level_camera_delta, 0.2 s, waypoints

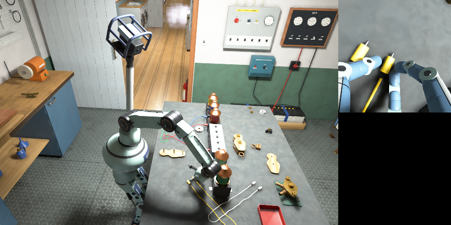R 186 1174 970, -25 84 48, 82 -8 56, 18, tips 0 -32 146, 8 5 146, -9 5 146. Base. Camera 1196, 1 57 82, 100 -1 0

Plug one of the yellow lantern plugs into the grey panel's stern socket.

R500507500500500500501t500500500i500500500m500500500 B500500500
